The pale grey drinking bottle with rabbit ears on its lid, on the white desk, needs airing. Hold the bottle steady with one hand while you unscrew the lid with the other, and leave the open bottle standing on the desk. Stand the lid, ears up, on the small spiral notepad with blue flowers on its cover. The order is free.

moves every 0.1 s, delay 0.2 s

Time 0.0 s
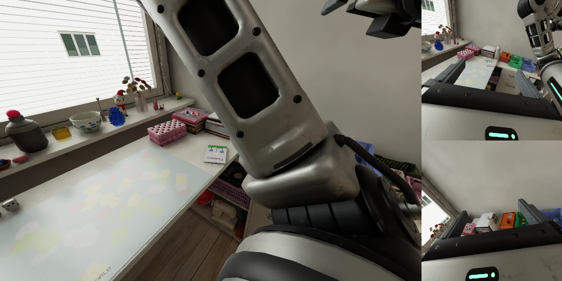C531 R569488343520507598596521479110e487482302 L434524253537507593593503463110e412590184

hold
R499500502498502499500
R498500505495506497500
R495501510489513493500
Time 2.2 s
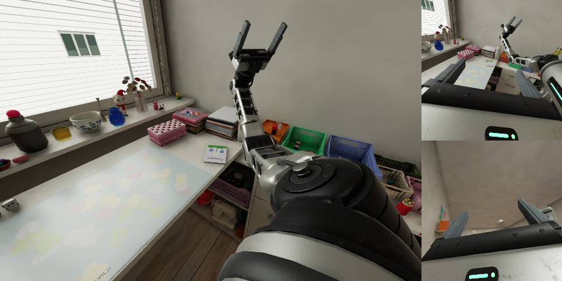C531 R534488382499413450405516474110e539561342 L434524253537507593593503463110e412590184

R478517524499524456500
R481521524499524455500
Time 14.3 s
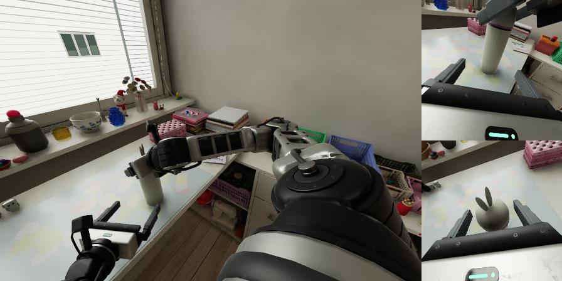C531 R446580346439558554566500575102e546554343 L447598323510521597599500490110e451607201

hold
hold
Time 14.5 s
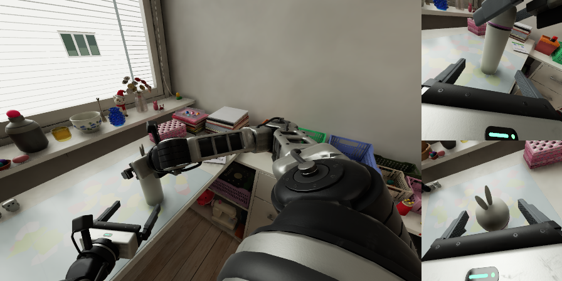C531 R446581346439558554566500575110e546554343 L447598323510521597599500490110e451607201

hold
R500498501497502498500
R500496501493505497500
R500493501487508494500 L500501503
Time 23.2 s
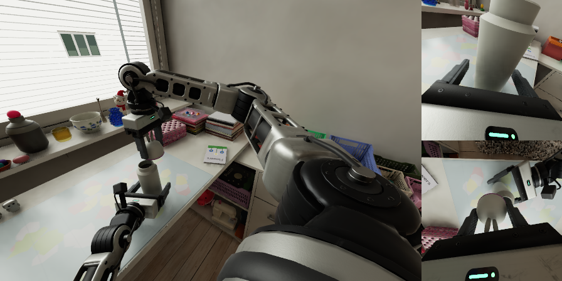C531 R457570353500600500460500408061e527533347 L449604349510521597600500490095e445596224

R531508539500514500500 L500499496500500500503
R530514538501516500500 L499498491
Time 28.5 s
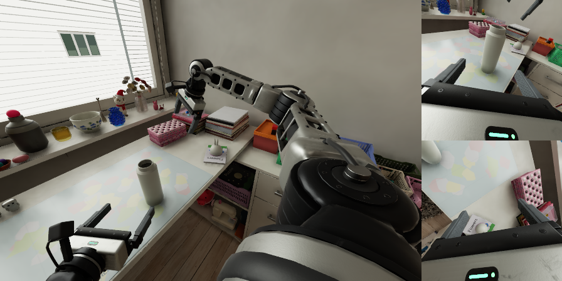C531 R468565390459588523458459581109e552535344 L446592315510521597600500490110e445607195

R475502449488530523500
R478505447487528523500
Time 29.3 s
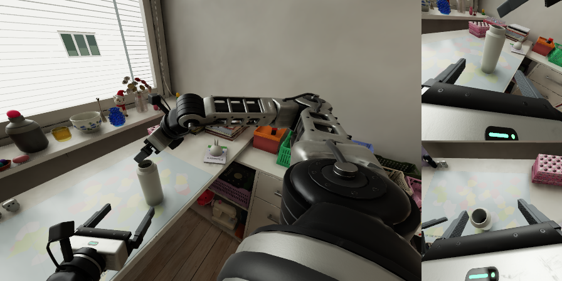C531 R451568348433565537543492590109e558538341 L446592315510521597600500490110e445607195

R498503490497504504500
R499501496
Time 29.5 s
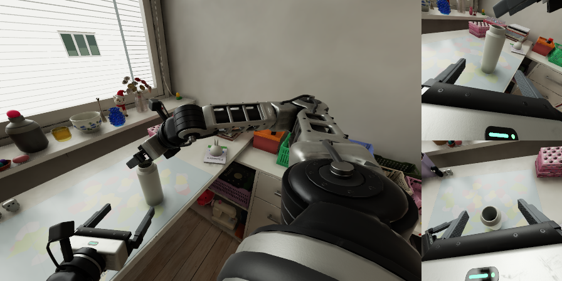C531 R450569344432562538548498588109e557539342 L446592315510521597600500490110e445607195

hold
hold
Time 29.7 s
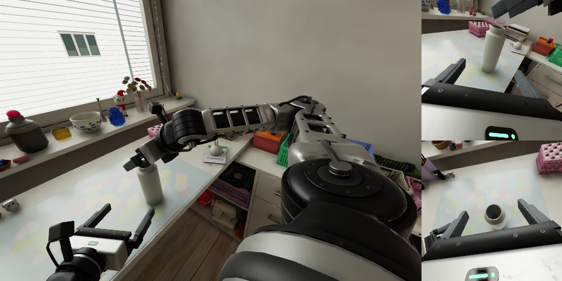C531 R450570343431562539549500587109e557539342 L446592315510521597600500490110e445607195

R499503501
R499507501500500500493
R498513501
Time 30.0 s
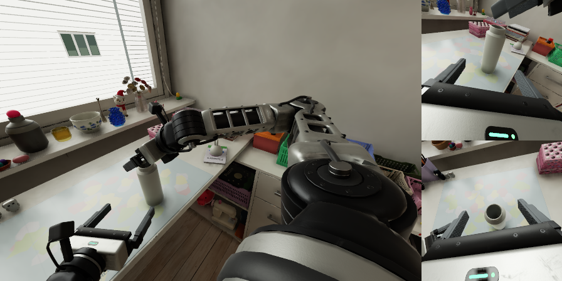C531 R450570343431562539549500587109e557539342 L446592315510521597600500490110e445607195

R497517501500500500486
R495523501
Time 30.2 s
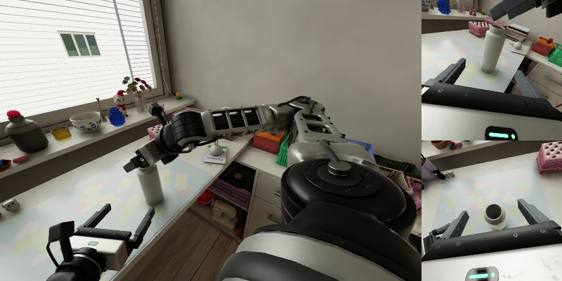C531 R449573343431562539549500587102e556540342 L446592315510521597600500490110e445607195

R495526501500500500494e493505502
R495524502e493504502
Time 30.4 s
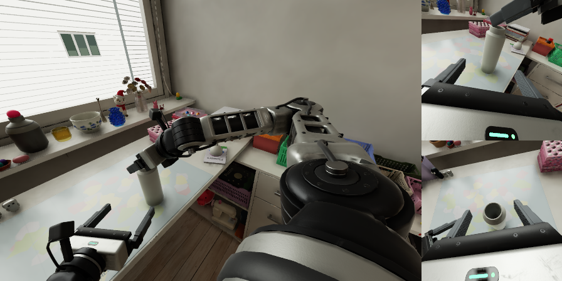C531 R448577344432562539549500587093e555541342 L446592315510521597600500490110e445607195

R496520502e495503502
R497514501e496504501
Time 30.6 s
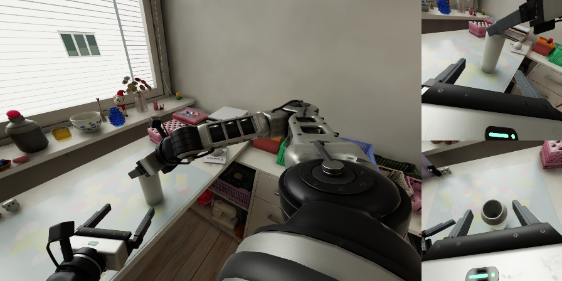C531 R447582344432562539549500587087e554542343 L446592315510521597600500490110e445607195

R499509501
hold
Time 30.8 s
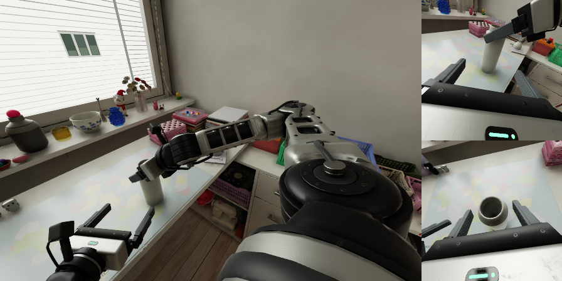C531 R447585344431562539549500587087e553542343 L446591315510521597600500490110e445607195

hold
hold
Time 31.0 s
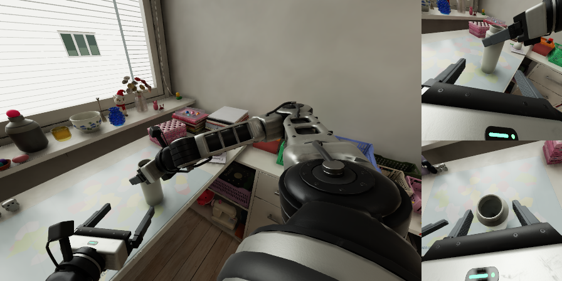C531 R446587344431562539549500587087e553543343 L446591315510521597600500490110e445607195

R500500500500500500460
R500500500500500500460
R500500500500500500460
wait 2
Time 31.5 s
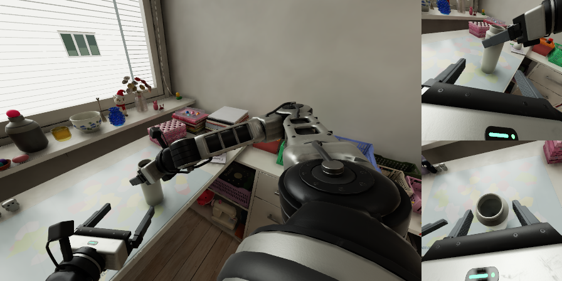C531 R446587344431562539549500587087e553543343 L446591315510521597600500490110e445607195

R500500500500500500460
R500500500500500500490
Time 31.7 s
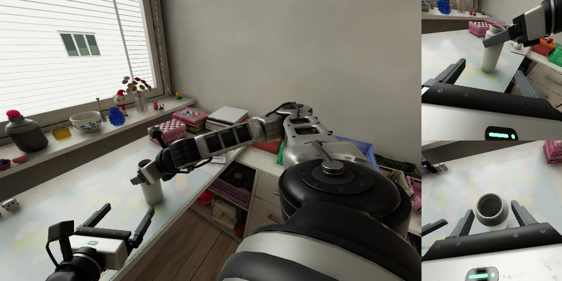C531 R446587344431562539549500587061e553543343 L446591315510521597600500490110e445607195

R500500500500500500490
R500499500500500500490
R500496500
R500490500
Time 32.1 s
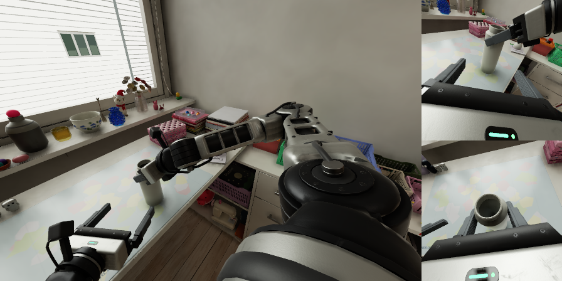C531 R446587344431562539549500587061e553543343 L446591315510521597600500490110e445607195

R500485500
R500484500
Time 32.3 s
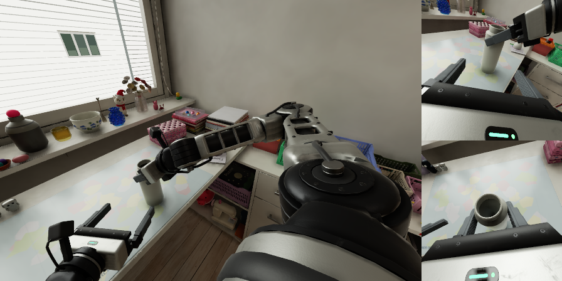C531 R446586344432562538549500587061e553542343 L446591315510521597600500490110e445607195

R500487500
R500492500
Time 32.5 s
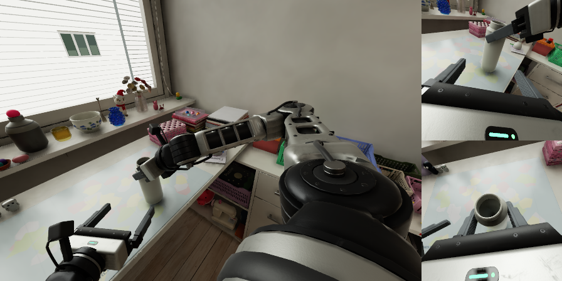C531 R446583344431562538549500587061e553541343 L446591315510521597600500490110e445607195

hold
hold
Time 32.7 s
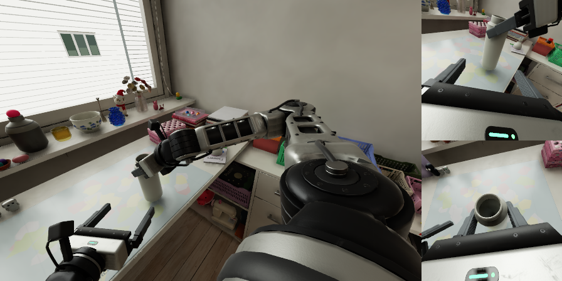C531 R446580344431562538549500587061e553541343 L446591315510521597600500490110e445607195

hold
R503498504500501500500
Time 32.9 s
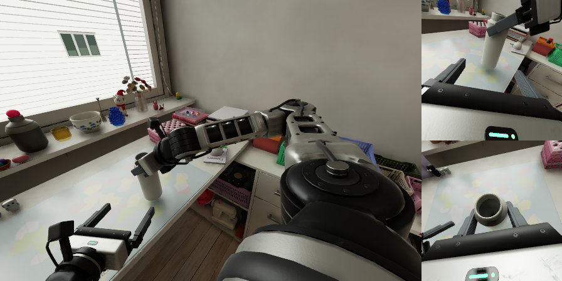C531 R446580344431562539549500587061e553541343 L446591315510521597600500490110e445607195

R508496509500502500500
R515492517500505500500
R523489524499507499500
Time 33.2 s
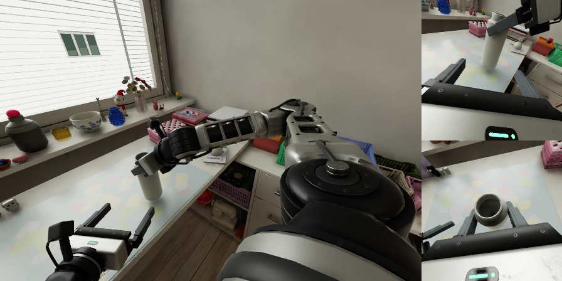C531 R447579345432562539550500587061e555540342 L446591315510521597600500490110e445607195

R530486532499509499500
R534484537499510499500
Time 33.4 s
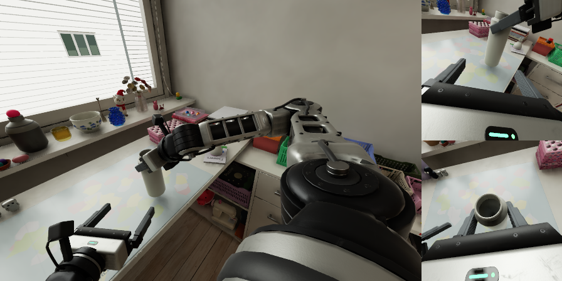C531 R453577351435563542555500584061e560539341 L446591315510521597600500490110e445607195

R536483539499511499500
R537482540500511499500
